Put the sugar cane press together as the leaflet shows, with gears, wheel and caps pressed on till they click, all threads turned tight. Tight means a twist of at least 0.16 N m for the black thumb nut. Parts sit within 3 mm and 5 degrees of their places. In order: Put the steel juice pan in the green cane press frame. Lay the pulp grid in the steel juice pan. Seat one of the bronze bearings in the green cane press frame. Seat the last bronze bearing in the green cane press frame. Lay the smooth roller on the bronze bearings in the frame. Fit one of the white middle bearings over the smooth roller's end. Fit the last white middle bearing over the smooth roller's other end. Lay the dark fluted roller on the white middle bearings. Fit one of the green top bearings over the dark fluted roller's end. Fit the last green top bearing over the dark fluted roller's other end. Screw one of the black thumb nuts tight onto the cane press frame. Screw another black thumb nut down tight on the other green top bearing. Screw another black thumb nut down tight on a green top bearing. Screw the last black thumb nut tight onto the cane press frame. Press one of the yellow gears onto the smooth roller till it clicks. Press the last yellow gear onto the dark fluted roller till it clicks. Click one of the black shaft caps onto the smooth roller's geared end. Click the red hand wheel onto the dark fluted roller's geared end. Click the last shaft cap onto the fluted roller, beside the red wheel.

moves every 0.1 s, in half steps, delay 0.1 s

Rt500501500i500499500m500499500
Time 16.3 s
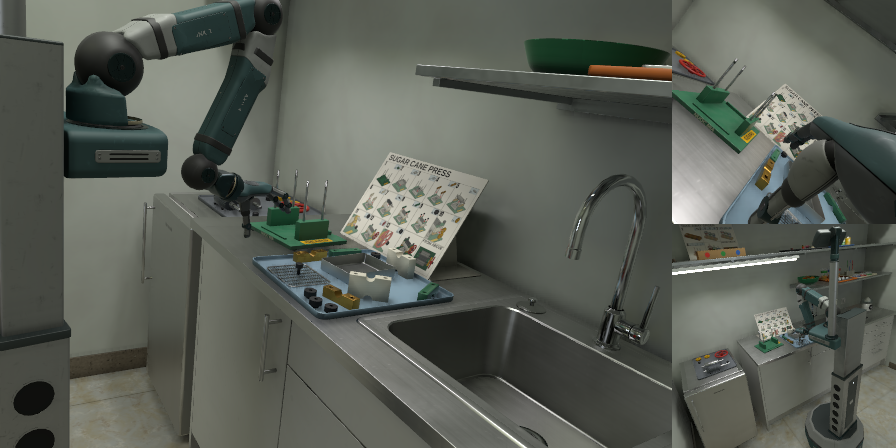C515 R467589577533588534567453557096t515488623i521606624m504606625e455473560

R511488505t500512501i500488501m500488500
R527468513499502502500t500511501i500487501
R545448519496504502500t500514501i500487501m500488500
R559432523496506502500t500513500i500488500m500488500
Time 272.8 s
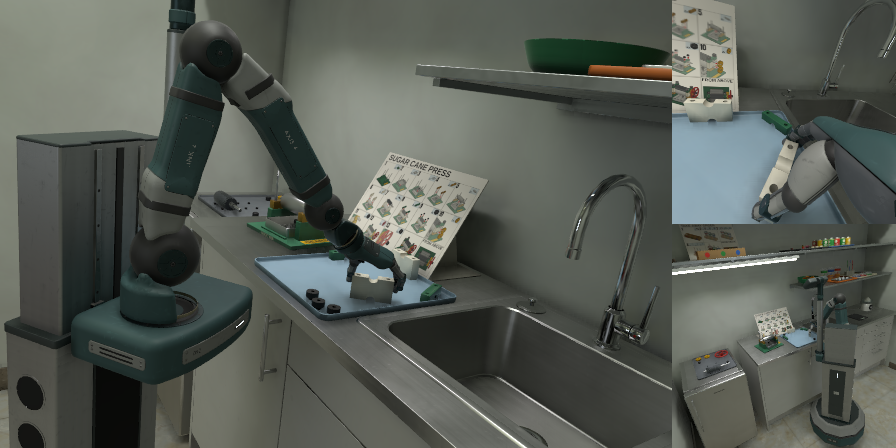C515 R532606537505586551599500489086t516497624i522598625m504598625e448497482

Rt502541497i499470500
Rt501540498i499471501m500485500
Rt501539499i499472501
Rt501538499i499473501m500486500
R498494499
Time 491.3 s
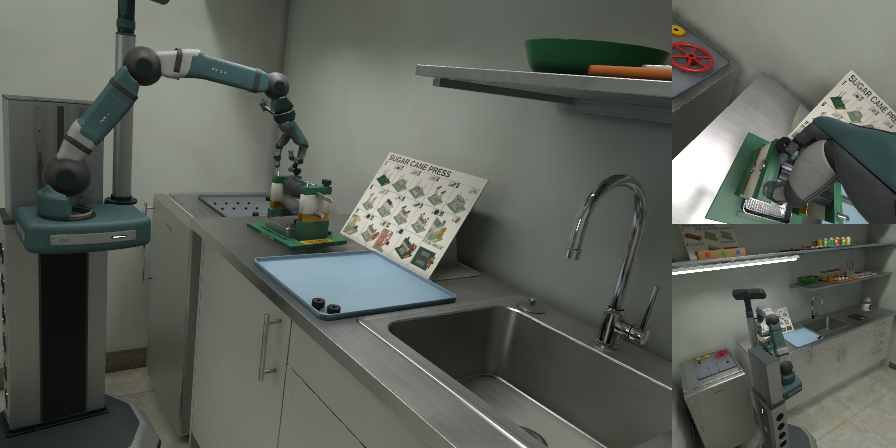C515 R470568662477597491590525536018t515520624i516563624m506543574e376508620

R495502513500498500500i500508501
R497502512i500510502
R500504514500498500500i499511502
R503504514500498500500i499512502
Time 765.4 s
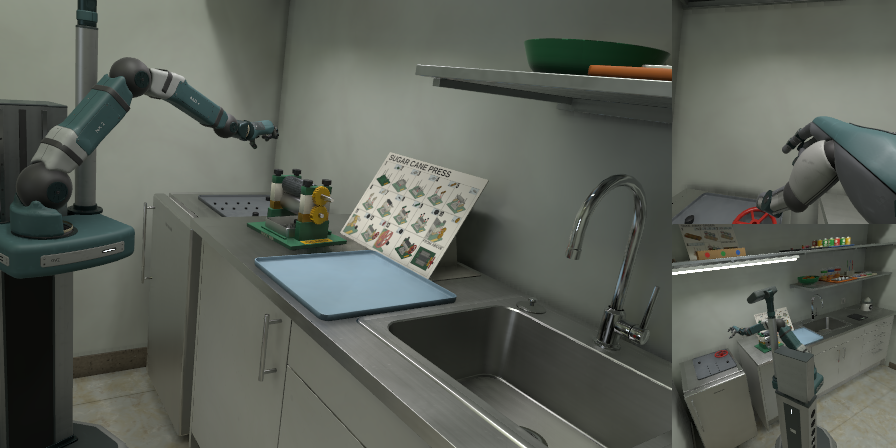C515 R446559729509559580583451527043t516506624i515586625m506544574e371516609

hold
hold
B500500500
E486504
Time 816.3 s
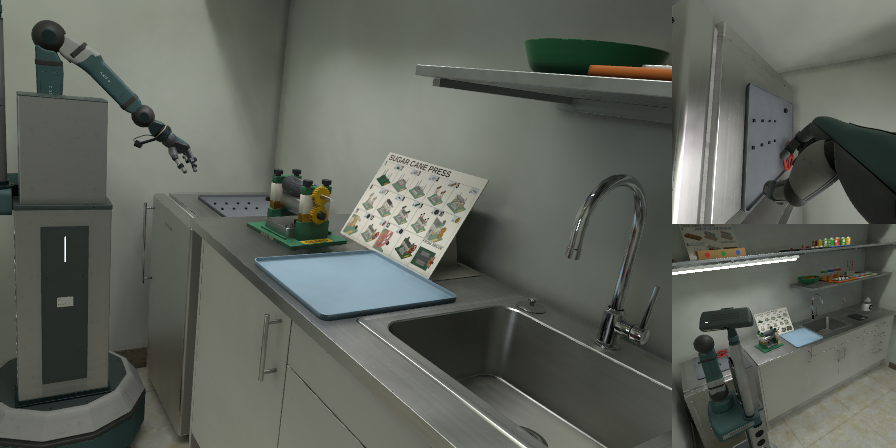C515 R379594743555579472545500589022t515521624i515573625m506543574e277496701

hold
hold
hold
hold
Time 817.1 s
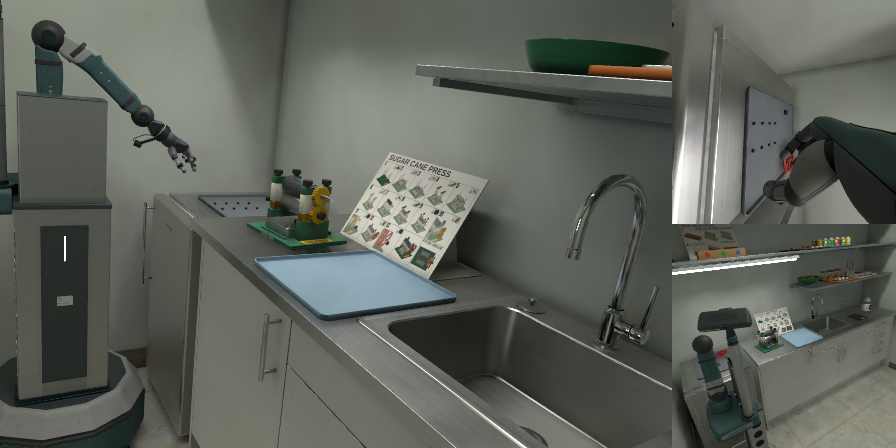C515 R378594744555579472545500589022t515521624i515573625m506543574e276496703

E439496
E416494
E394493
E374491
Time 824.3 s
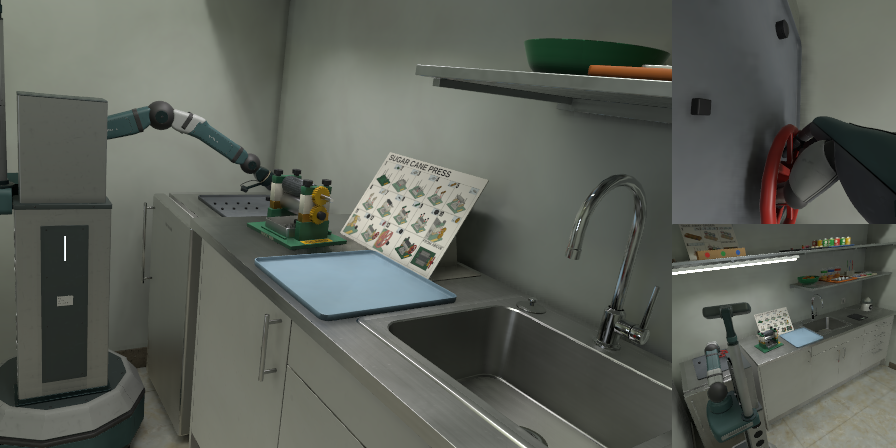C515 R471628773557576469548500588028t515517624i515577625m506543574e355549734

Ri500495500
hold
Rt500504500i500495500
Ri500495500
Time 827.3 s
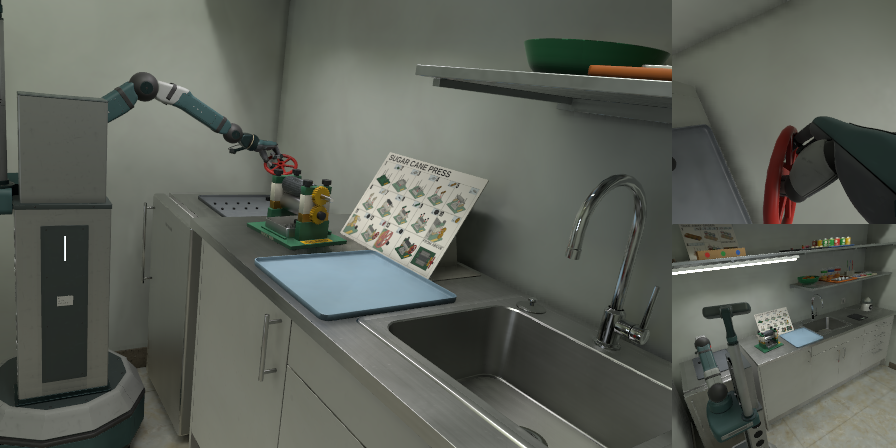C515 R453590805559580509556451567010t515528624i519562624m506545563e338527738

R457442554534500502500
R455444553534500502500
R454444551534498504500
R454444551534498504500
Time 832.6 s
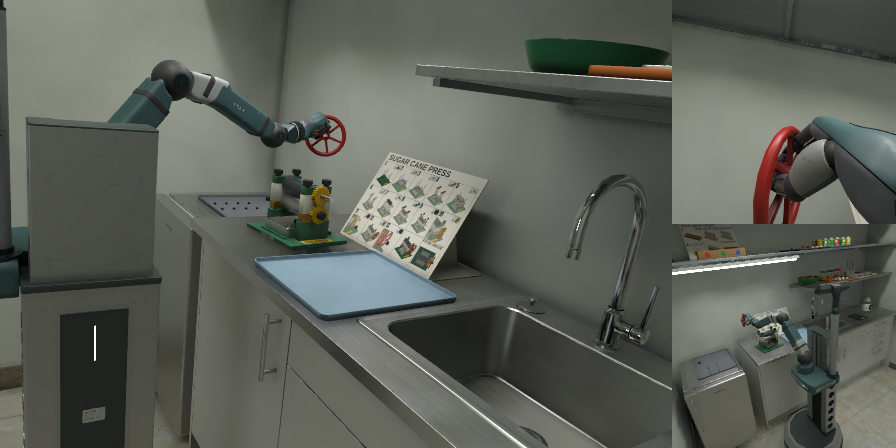C515 R496544706540542581564424507010t518528624i516562624m506545563e399514603

B475500500
B481500499
B488500500
hold
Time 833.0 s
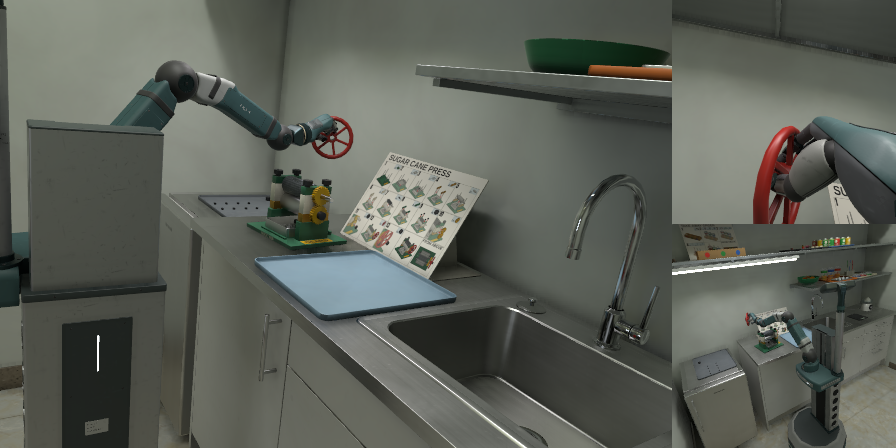C515 R501545697540542581564424507010t518528624i516562624m506545563e405514593

hold
hold
hold
Rt502527490
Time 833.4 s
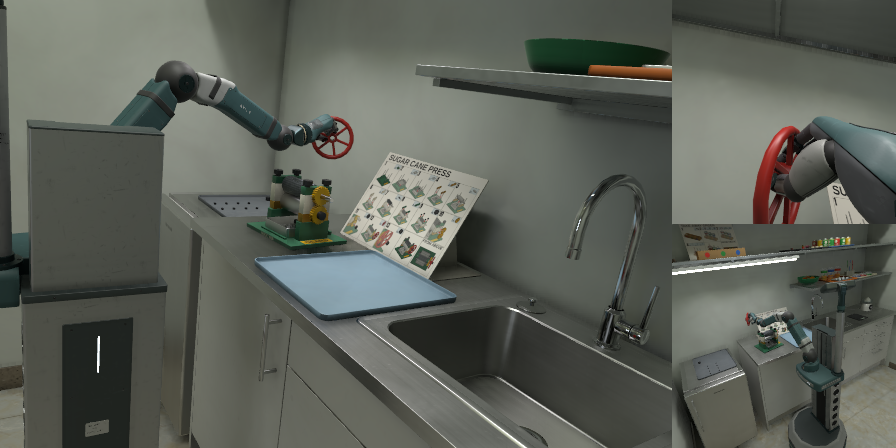C515 R501545697540542581564424508010t518528624i516562624m506545563e405514592

hold
hold
hold
R473498512500496500500
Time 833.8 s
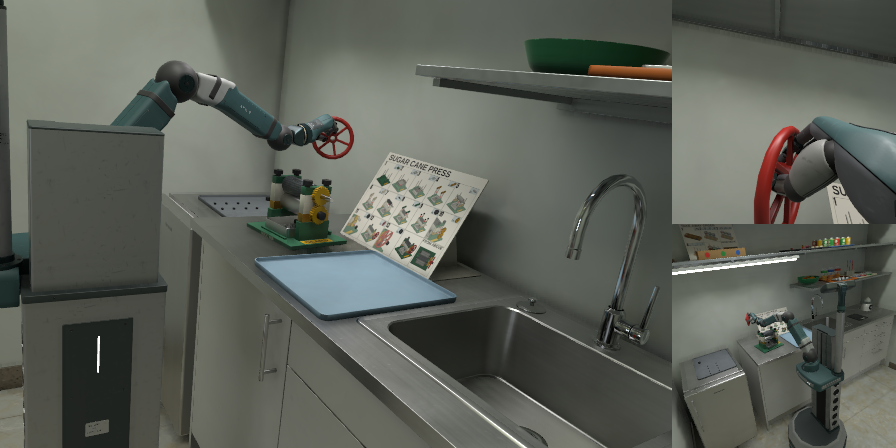C515 R501545697540542581564424507010t517529624i516562624m506545563e405514592

R443498526500492498500
R418496537500488498500
R405496540498486498500
R399498541498484498500
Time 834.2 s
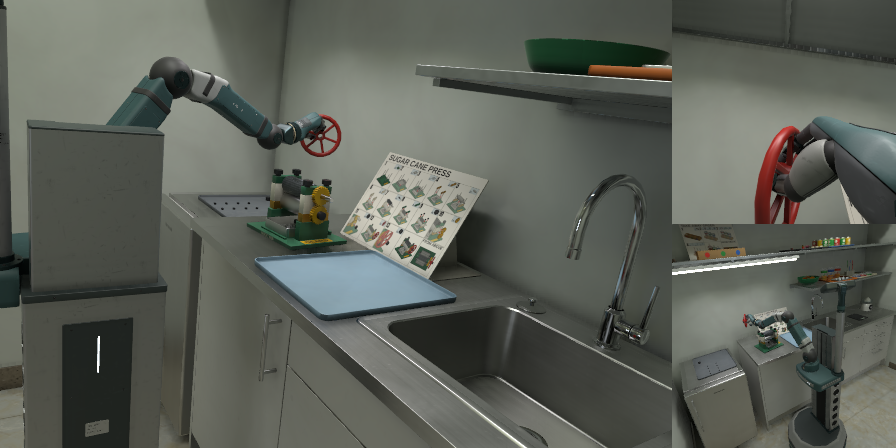C515 R488544703535541584563423512010t517529624i516562624m506545563e401513592

R397498539500484498500
R396498536500484498500
R395498532500484498500
R391498529500484498500
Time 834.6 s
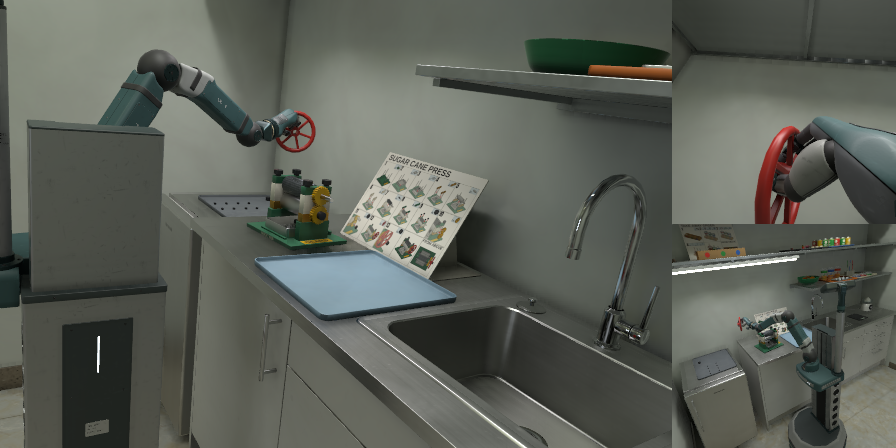C515 R467545711526541588560422519010t517529624i516562624m506545563e394509592

R392496527500482498500
R390498523500482498500
R389498518500482498500
R388498514500482498500
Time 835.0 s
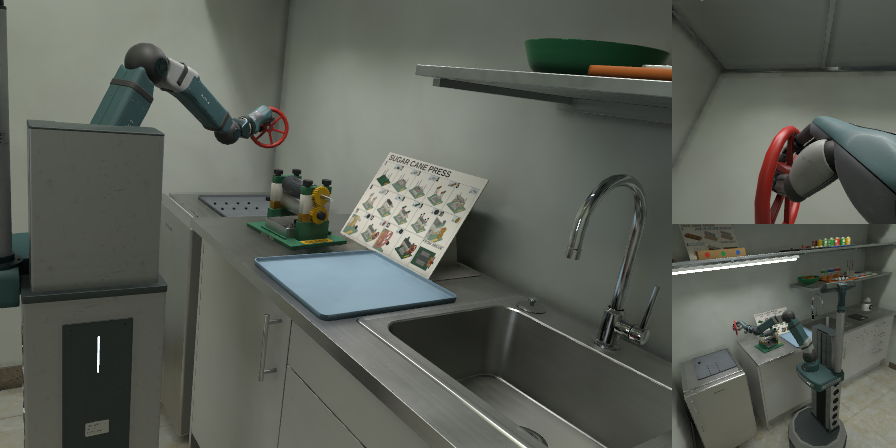C515 R444545716516540590556421525010t517529624i516562624m506545563e387506591

R389498512500482498500
R388498508498482498500
R388496504500482498500
R388498498500482498500
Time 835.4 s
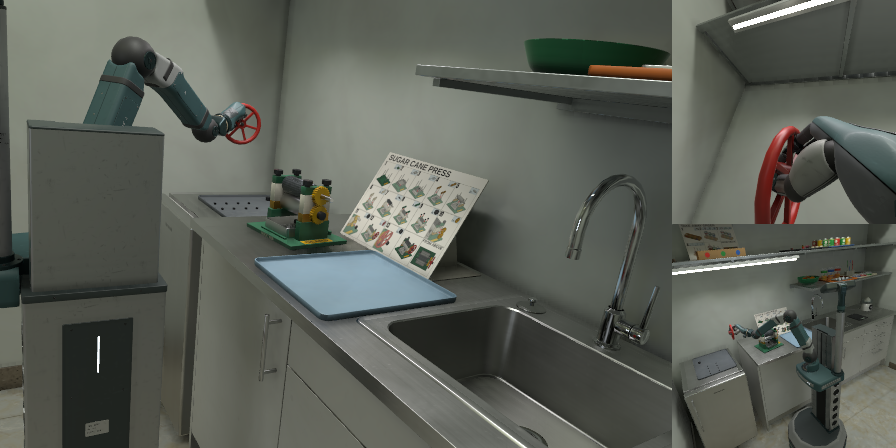C515 R421545718505540592551420532010t517529624i516562624m506545563e381504588

R388500496500482498500
R389498492500482498500
R388498487500482498500
R388498486500482498500
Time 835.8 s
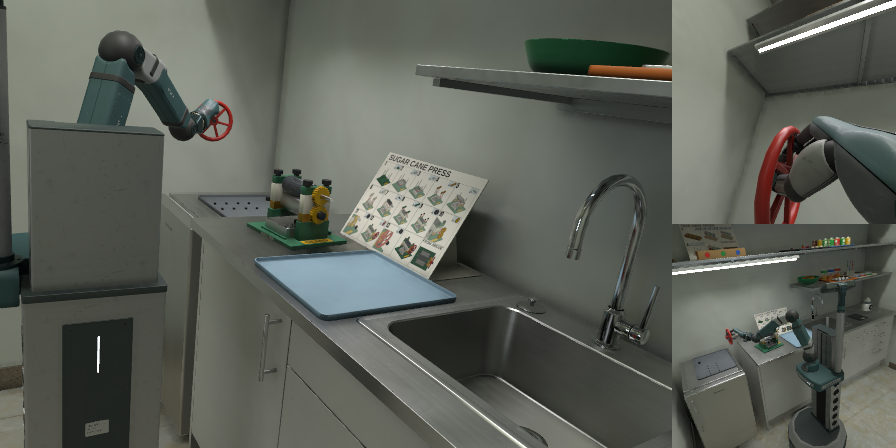C515 R398545716494539592545419538010t517529624i516562624m506545563e375502584

R388500486500480498500
R390504488500480498500
R389510492500480498500
R389514500502480498500
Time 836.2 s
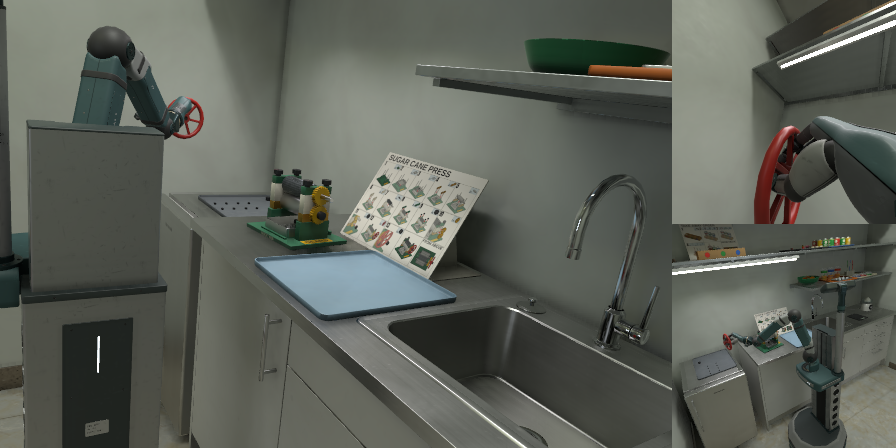C515 R374545713482539590539418543010t517529624i516562624m506545563e370500581

R390518506502480498500
R391522513500480498500
R392524517500480498500
R394526517502482500500
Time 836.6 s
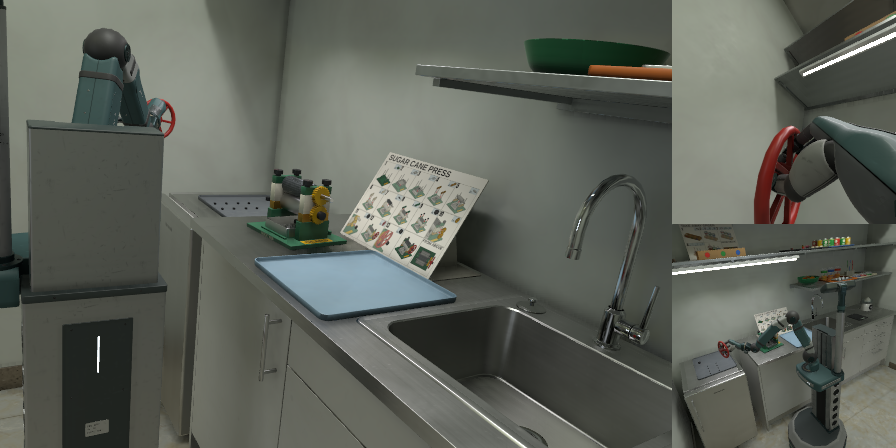C515 R352550715469538587531418547010t517529624i516562624m506545563e367501584

R394526517502482500500
R393528513502482498500t502527489i502482494
R392526507502482498500
R393526503502482498500
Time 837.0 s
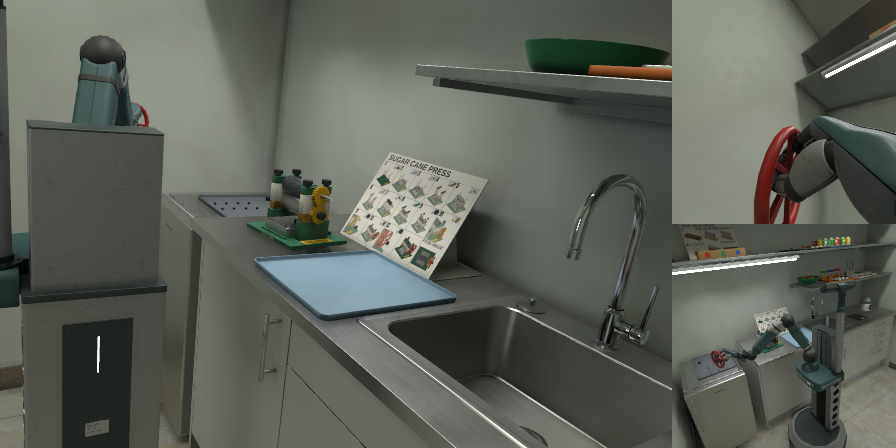C515 R329556718458537583524417550010t517529624i516562625m507545563e361505593

R391526500502482498500
R392526499500482498500
R393524495500482500500
R394524489502482500500
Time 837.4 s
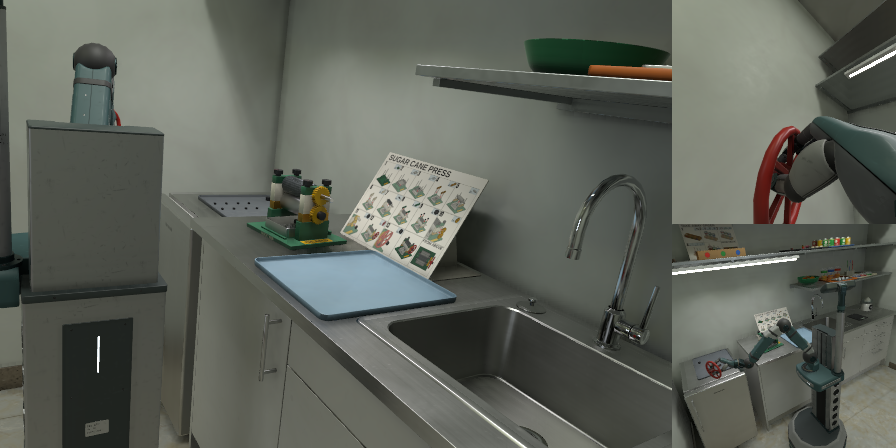C515 R306562718449537577517416552010t517529624i515563625m507545563e354510600

R395526485502484498500
R395524483502484498500
R396522479502484498500
R395524475502484500500
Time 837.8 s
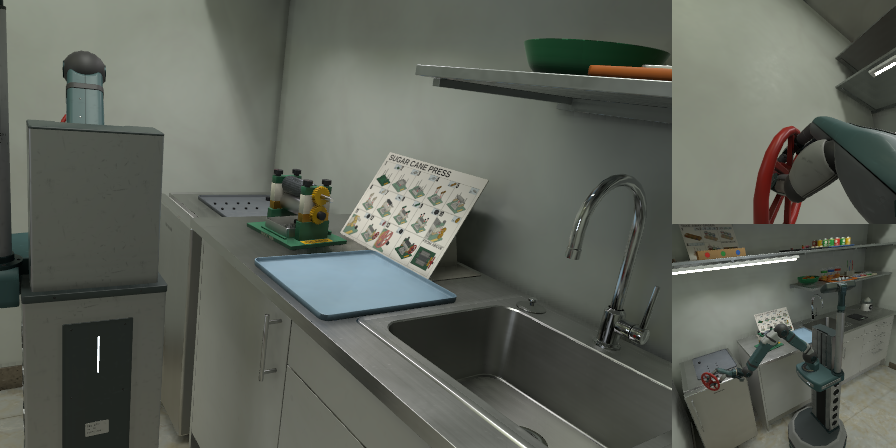C515 R284567715440536571510415552010t517529624i515563625m507545563e345515604

R396524471502484500500
R398524469502484498500
R399522465502484498500
R402522462502484500500
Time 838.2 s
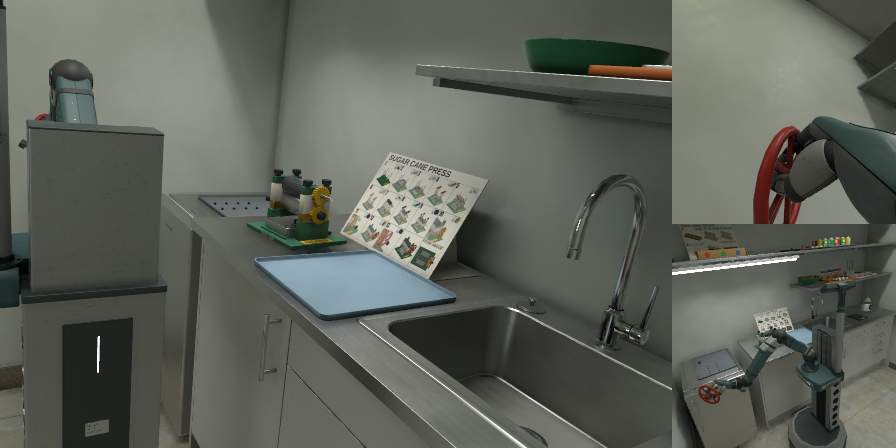C515 R262573710432535564504414551010t517529624i515563625m507545563e336521607

R408522461502486500500
R418518463502486500500
R432514466500488500500
R449510472500492500500
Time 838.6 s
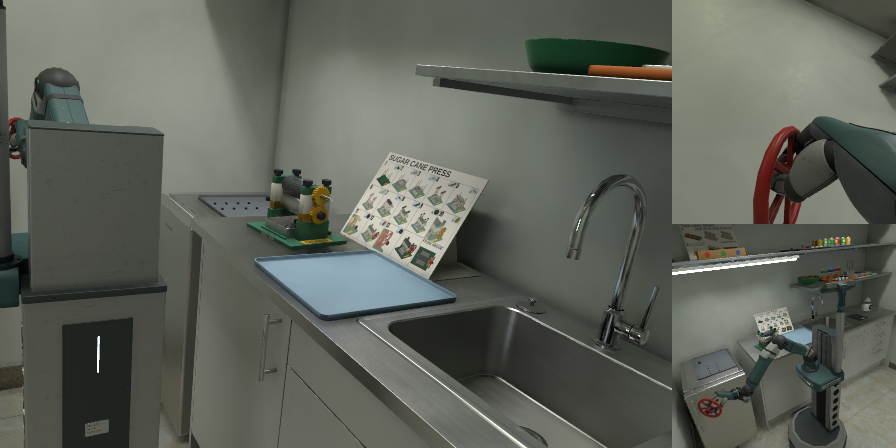C515 R243578702425534557499414550010t517529624i515563625m507545563e327527607

R464506480502494500500
R480504489
hold
hold
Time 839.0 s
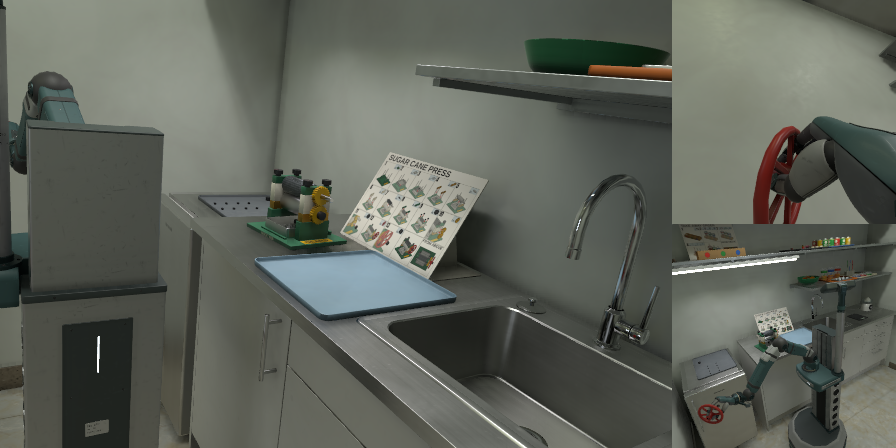C515 R236580699423534554497413550010t517529624i515563625m507545563e323530607

hold
R500496498500500498500
hold
hold
hold
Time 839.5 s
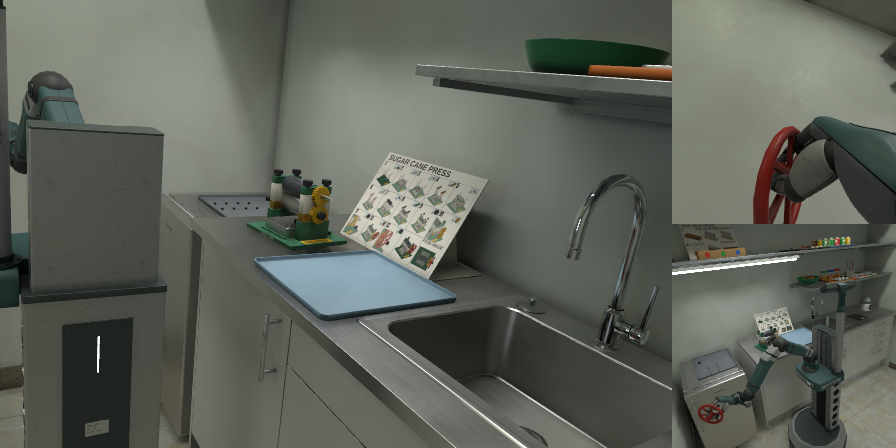C515 R236579698424535554496413550010t517529624i515563625m507545563e323530607

hold
Rt501527489i503481493 B497500500
B491500501
B484500501
B478500502
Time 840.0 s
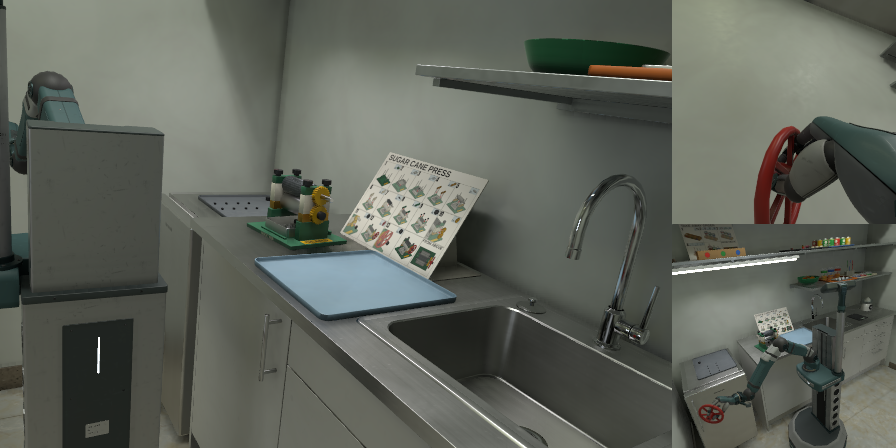C515 R236580697424535554496414550010t516529624i515563625m507545563e324530606

B472500502
B467500503
B461500503
B455500503
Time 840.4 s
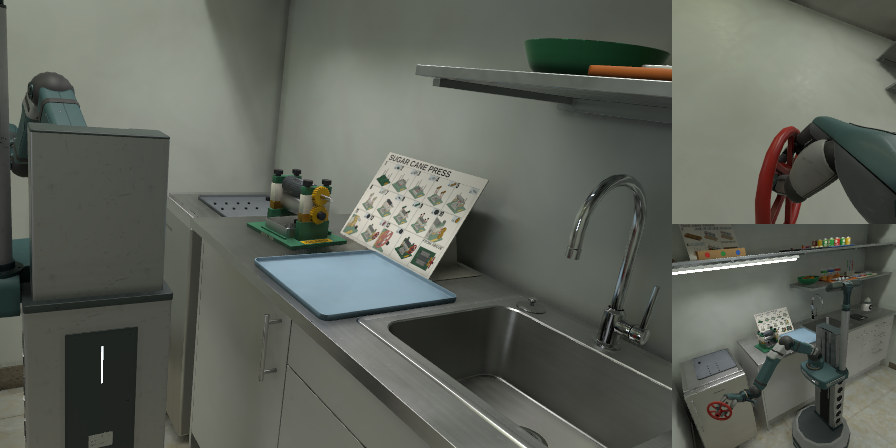C515 R241580687423535554496413550010t516529624i515563625m507545563e330530595

B450500503
B446500504
B441500505
B437500506
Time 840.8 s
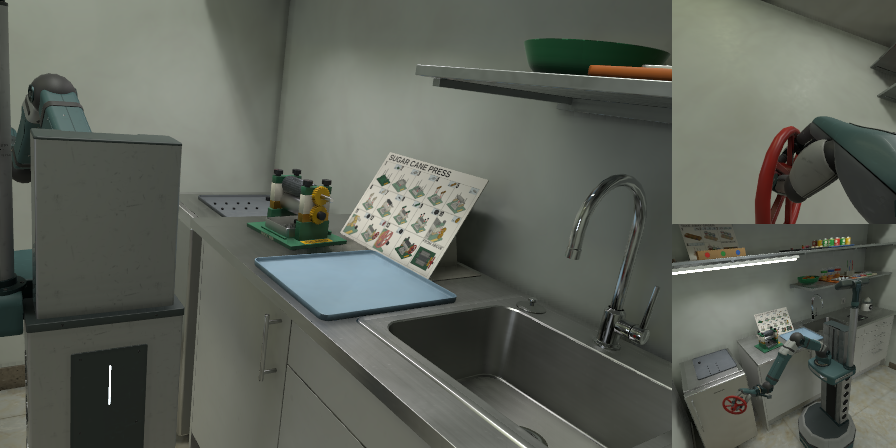C515 R251580667423535553496413550010t516529624i515563625m507545563e340530577

B434499506
B432499506
B429500504
B427500503
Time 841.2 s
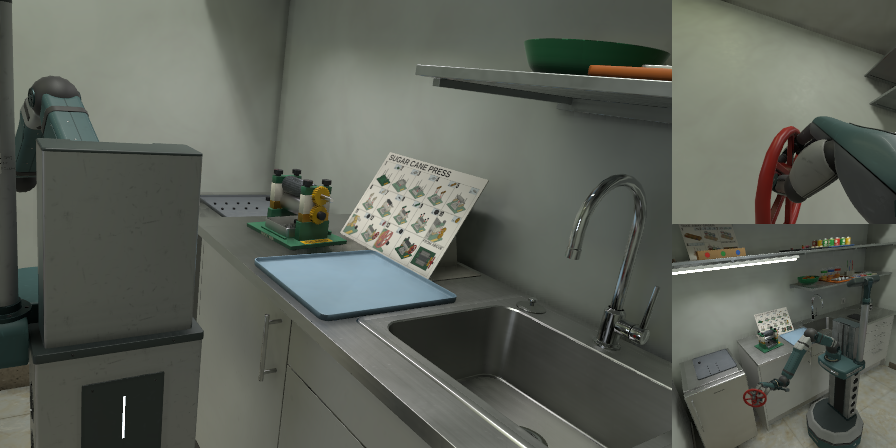C515 R262580640422535552495413550010t516529624i515563625m507545563e353530552

B426500505
B426499506
B425499506
B425500505
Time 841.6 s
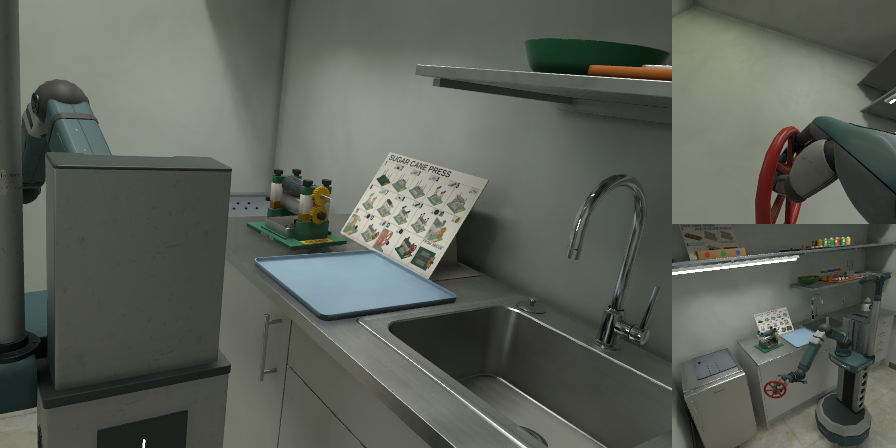C515 R277579612421535551494413550010t516529624i515563625m507545563e369530525

B427500504
B428500506
B431499506
B433500505
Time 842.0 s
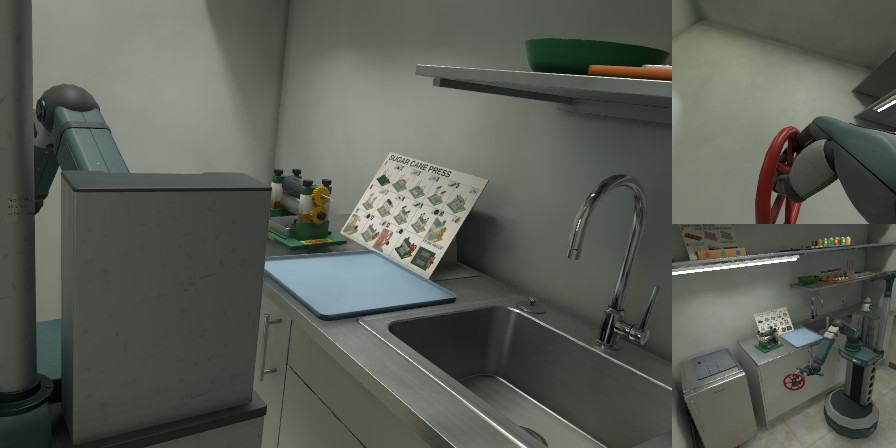C515 R292579583420535550493413550010t516529624i515563625m507545563e385530497

B436500504
B440500504
B444500505
B448500504
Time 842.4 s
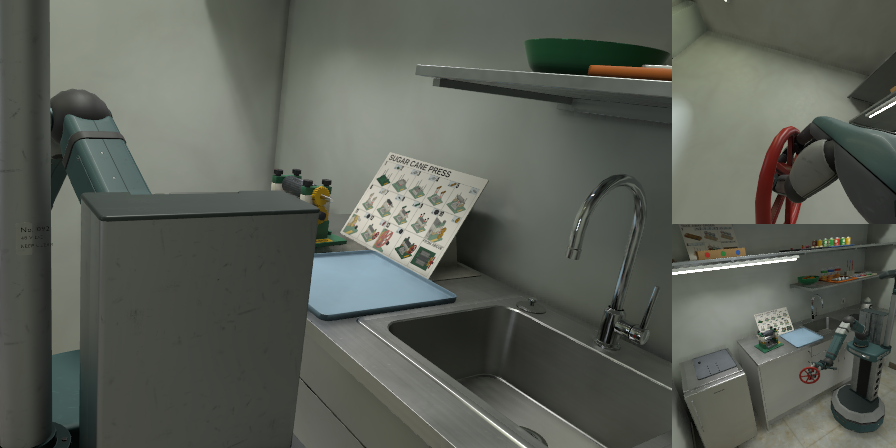C515 R305579558420535548493413549010t516529624i515563625m507545563e400530474

B454500504
B459500504
B465500503
B470500502
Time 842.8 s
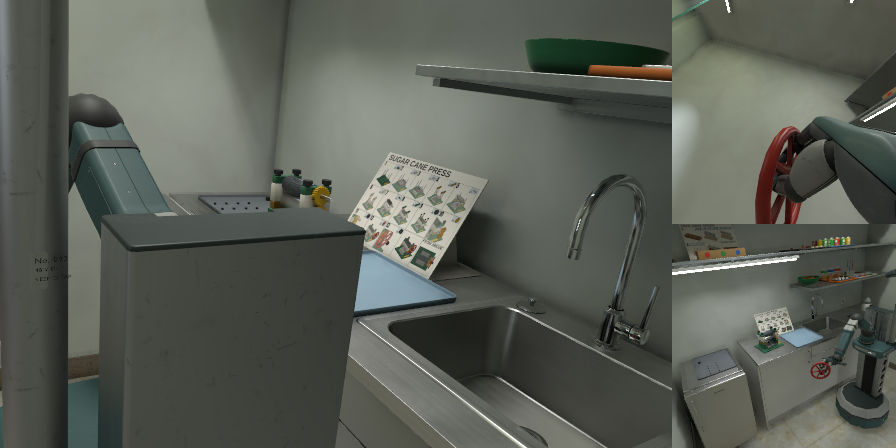C515 R315579540419535548492413549010t516529624i515563625m507545563e411530456

B476500502
B483500502
B489500501
hold
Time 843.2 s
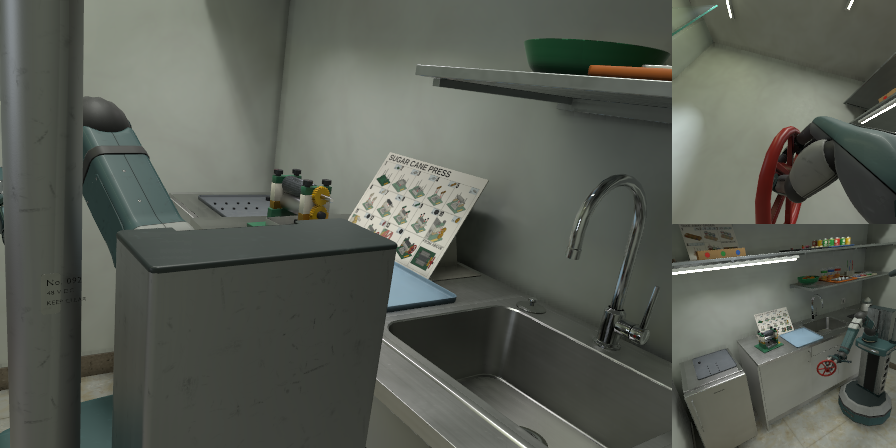C515 R321579530419534547492413549010t516529624i515563625m507545563e416530447

hold
hold
hold
hold
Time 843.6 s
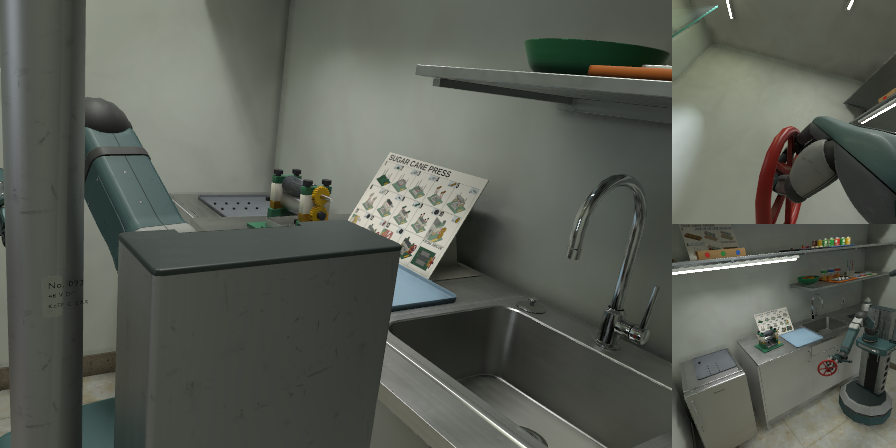C515 R321580529419535547492413549010t516529624i515563625m507545563e417530446

hold
hold
B500500498
B500500492
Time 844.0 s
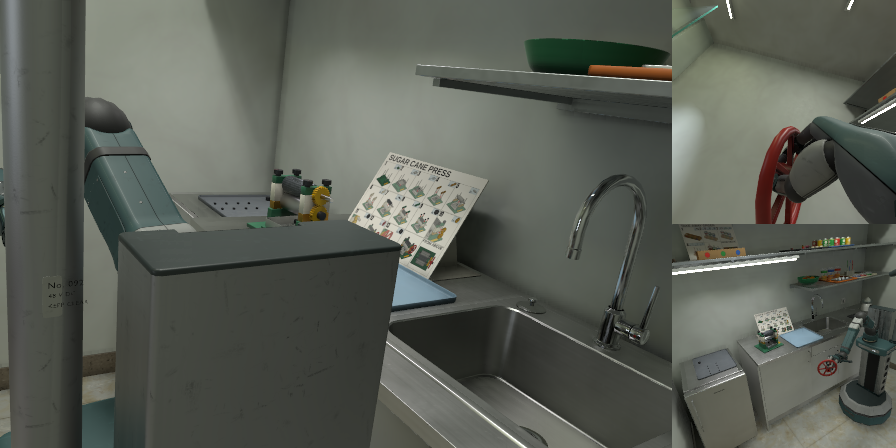C515 R321579529419535547492413549010t516529624i515563625m507545563e417530446

B500500482
B500500472
R504498501 B500500462
B500500454
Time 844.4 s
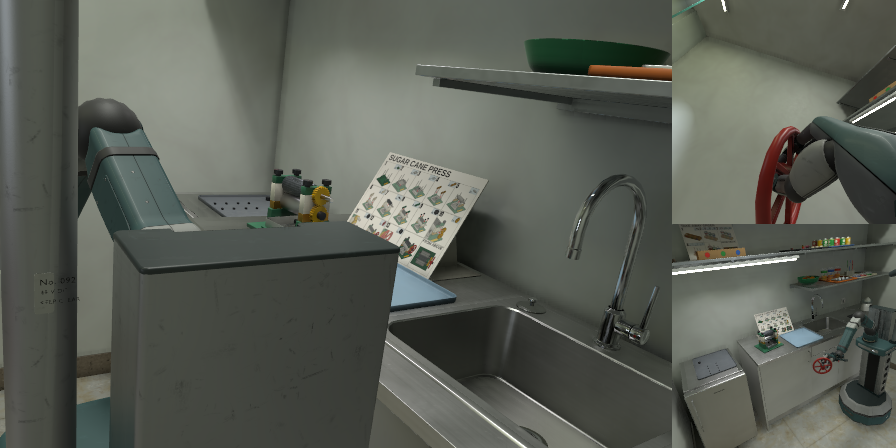C515 R330579538422535552495413550010t516529624i515563625m507545563e420530449

R502498500 B500500446
R502498500 B500500438
B500500432
R502496500 B500500426
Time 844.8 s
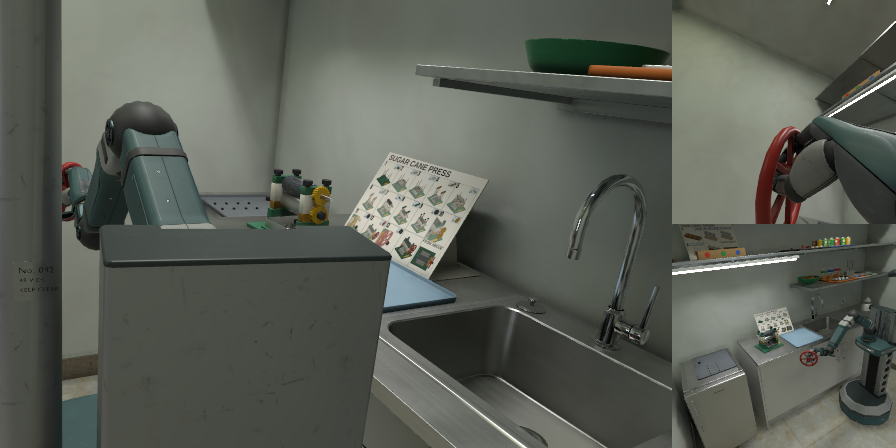C515 R358580561432535564503413550010t516529624i515563625m507545563e430530457

R502496500500500500500 B500500423
B500500420
B500500419
B500500418
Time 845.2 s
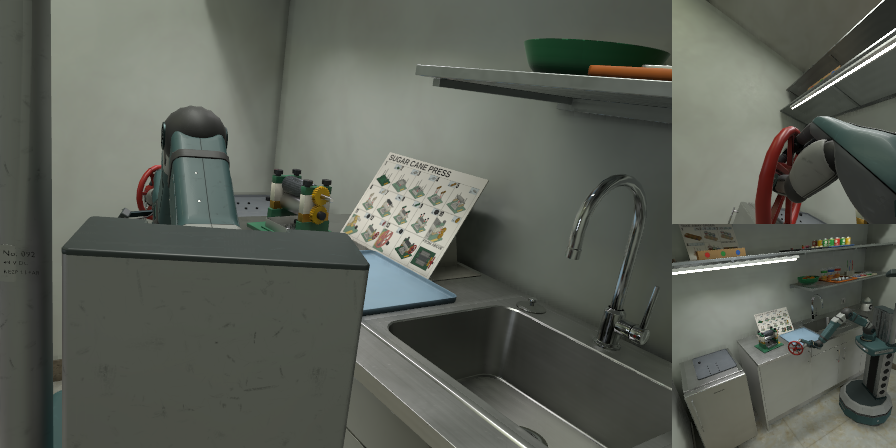C515 R402579583449535578515414548010t516529624i515563625m507545563e447530465

B500500419
B500500422
B500500425
B500500430
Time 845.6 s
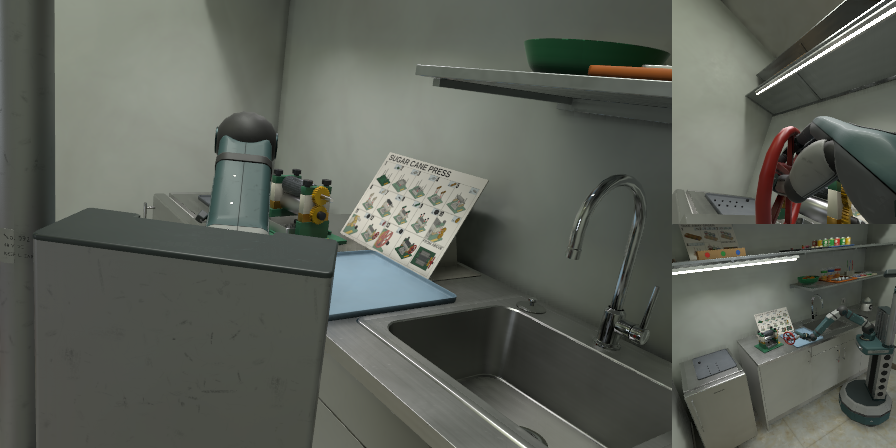C515 R450579595469535588526414543010t516529624i515563625m507545563e467530469

B500500436
R499498498 B500500442
B500500450
R499498498 B500500459
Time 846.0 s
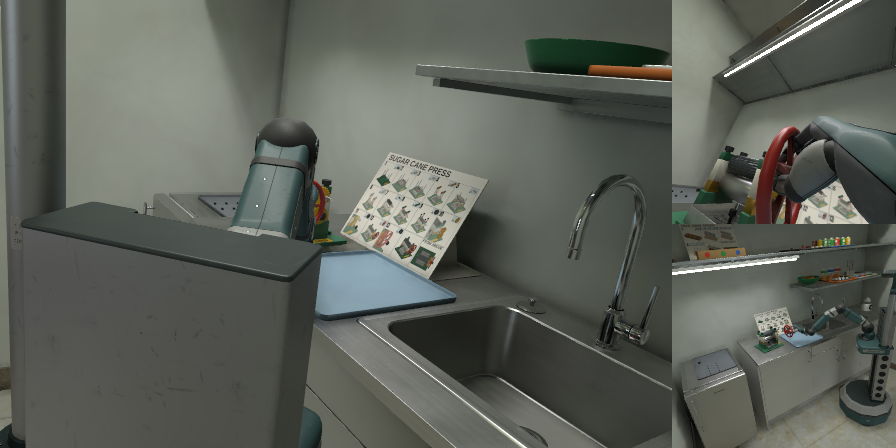C515 R489580595486535593533414538010t516529624i515563625m507545563e483530469

B500500468
R499496498 B500500477
R499496498 B500500488
R496498498i503482494
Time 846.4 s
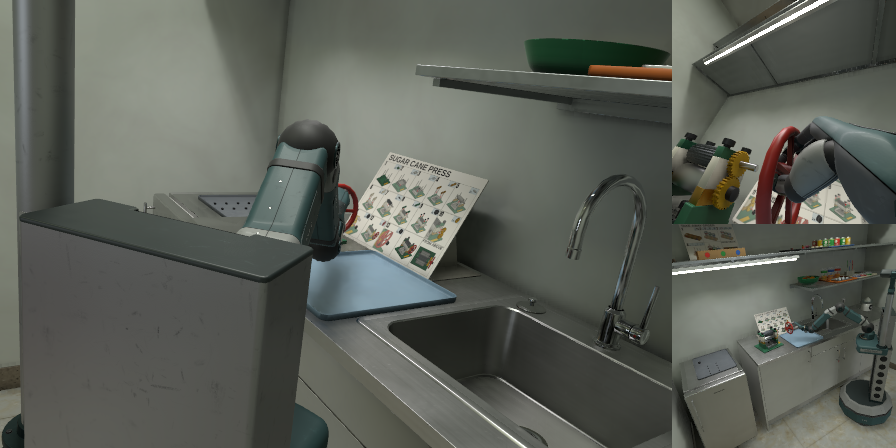C515 R507579593494535594537414534010t516529624i515563625m507545563e491530468

hold
hold
hold
E504500
E519499
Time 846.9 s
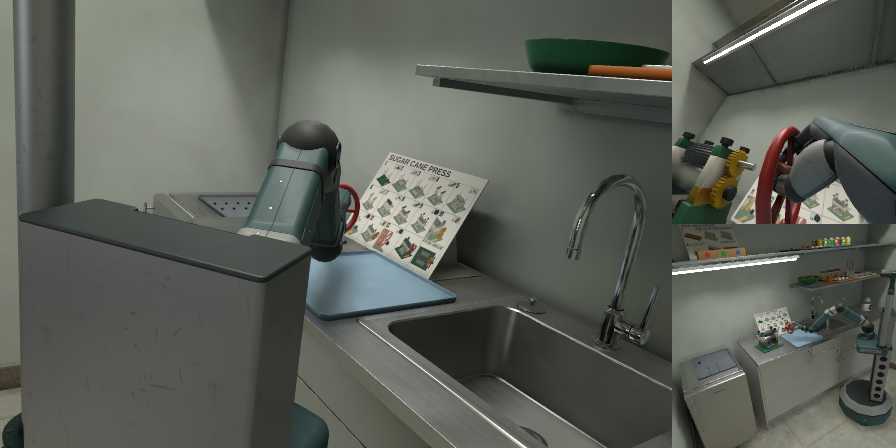C515 R507580593494535594536413534010t516529624i515563625m507545563e492530468

E542498
E570496
E598495
E623494
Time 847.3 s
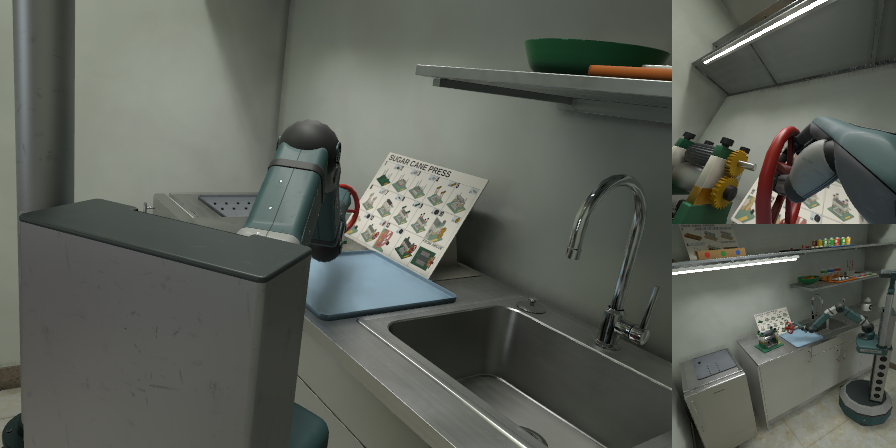C515 R507580593494535594536413534010t516529624i515563625m507545563e492530468

E644493
E660492
E670492
R500498498 E674492
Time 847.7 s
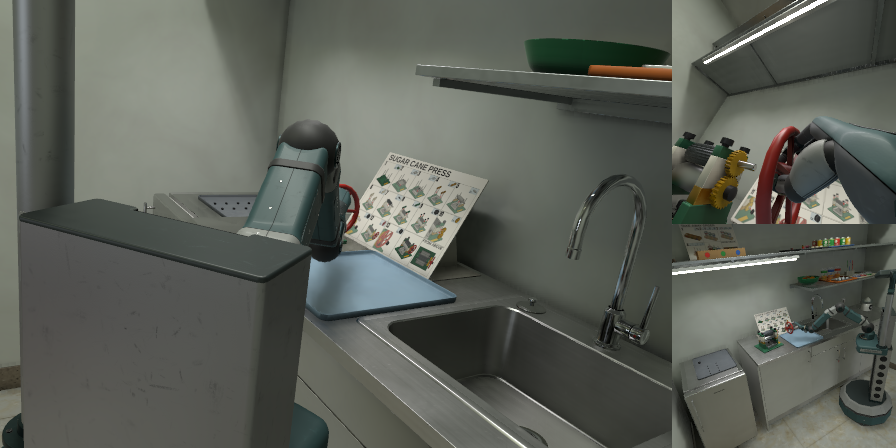C515 R507580593494535594536413535010t516529624i515563625m507545563e492530468

E672492
E663492
E648492
E627493
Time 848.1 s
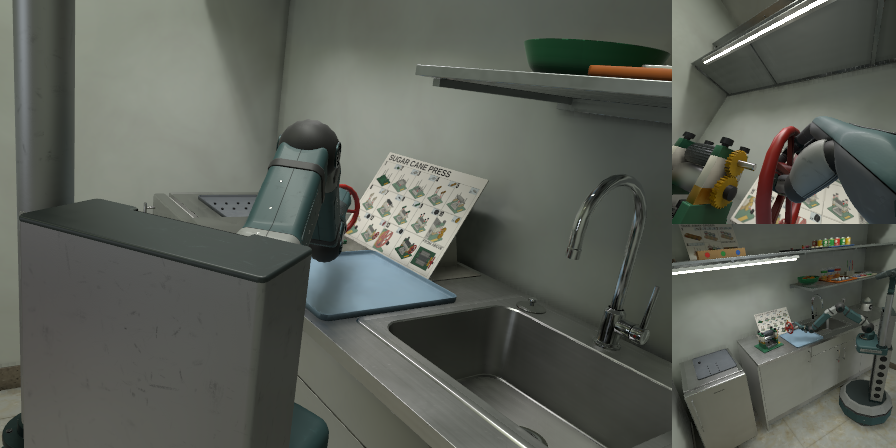C515 R507580593494535594536413534010t516529624i515563625m507545563e492530468

E603495
E575497
E545498
hold
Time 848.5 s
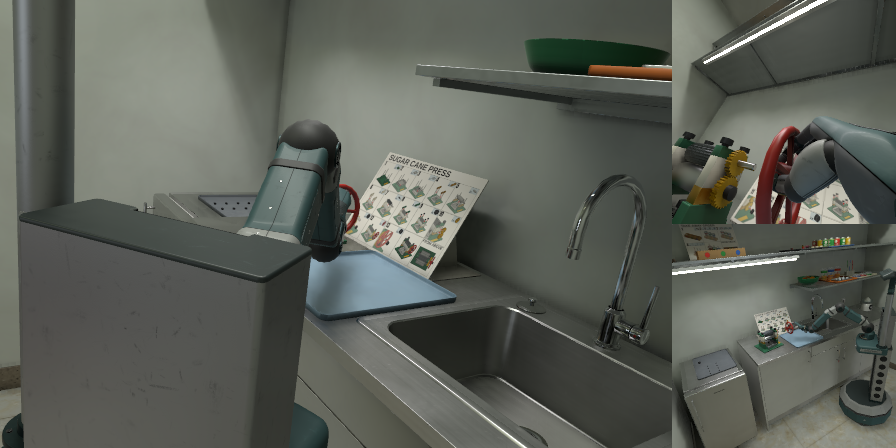C515 R507580593494535594536413534010t516529624i515563625m507545563e492530468

hold
hold
hold
hold
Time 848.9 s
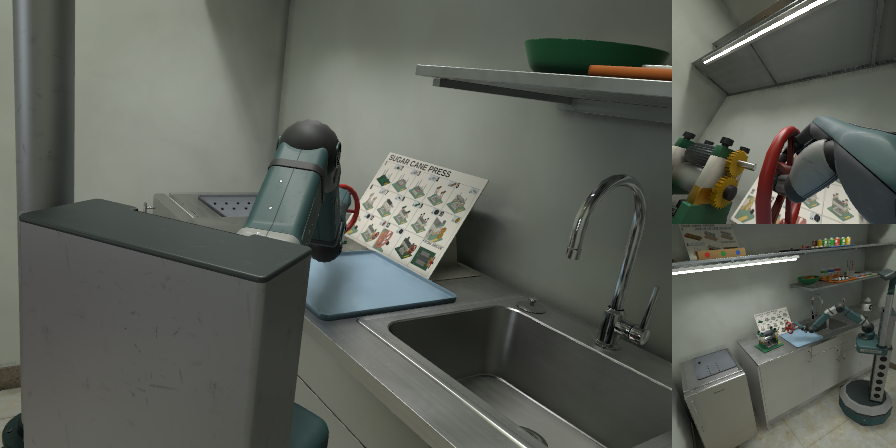C515 R507580593494535594536413534010t516529624i515563625m507545563e492530468

hold
R504496528498500502500
R506496558497498505500
R507498570497498507500
R506498566497498507500
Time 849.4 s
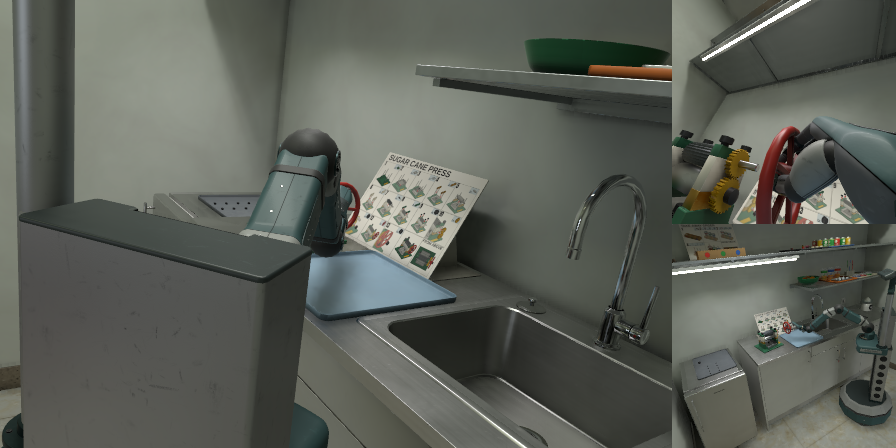C515 R508580601492536593538415536010t515529624i515563625m507545563e492534470

R505496552499498506500
R506496538
R504496520
R503496505500500500500
